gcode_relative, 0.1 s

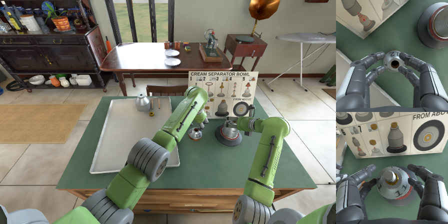R 595 -358 117, 70 15 -70, 4 -99 -17, 70, tips 19 -43 147, 18 42 146, -18 45 147, -18 -45 147. L 606 -166 91, 21 -19 -96, -65 -76 0, 30, tips 18 23 147, 18 -23 147, -18 -23 147, -18 23 147. Base. Camera 115 -3 692, 70 0 -72, 0 -100 0

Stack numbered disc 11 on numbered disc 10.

T1 G91 G1 X0.1 Y-1.6 Z-3.5 A-2.8 B0.0 C0.0 S69.6
T1 M100 (middle) 0.0 -1.0 0.0
T2 G91 G1 X-1.0 Y-0.7 Z4.4
